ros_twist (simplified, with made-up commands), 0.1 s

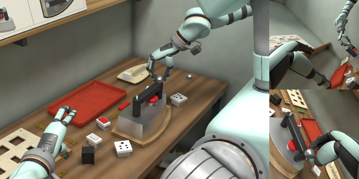R 461 -271 139, 1 0 -100, 87 49 1, 16, tips 13 24 104, 20 53 105, 5 52 104. L 448 137 166, 34 -77 -53, -22 49 -85, 81, tips 13 10 103, 18 -89 104, 3 -90 105. Base. Camera -43 596 650, 50 -72 -49, -82 -58 3

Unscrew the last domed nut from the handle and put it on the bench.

right_twist: {linear: {x: 0.003, y: -0.002, z: 0.002}, angular: {x: -0.03, y: 0.00, z: -0.29}}
right_gripper: {position: 0.001}
right_thumb: {thumb_x: -0.014, thumb_y: -0.048, thumb_z: 0.016}
right_index: {index_x: 0.006, index_y: 0.032, index_z: 0.013}
right_middle: {middle_x: 0.001, middle_y: 0.018, middle_z: 0.006}
left_twist: {linear: {x: 0.000, y: 0.000, z: 0.000}, angular: {x: 0.00, y: 0.00, z: 0.00}}
left_gripper: {position: 0.081}
left_thumb: {thumb_x: 0.000, thumb_y: 0.000, thumb_z: 0.000}
left_index: {index_x: 0.000, index_y: 0.000, index_z: 0.000}
left_middle: {middle_x: 0.000, middle_y: 0.000, middle_z: 0.000}
cmd_vel: {linear: {x: 0.000, y: 0.000}, angular: {z: 0.00}}
